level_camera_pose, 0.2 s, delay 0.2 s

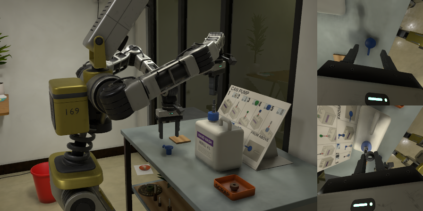R 225 307 1378, -1 100 0, -56 0 -83, 24. L 43 521 1447, 0 100 0, -94 0 -33, 64. Base. Camera 612, 0 26 97, 100 1 0
R556577595499600500444500417024 L511630612500600500406500467064 B500500500

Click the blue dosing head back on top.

R558580599500600500444500417014 L511637612499600500407500463064
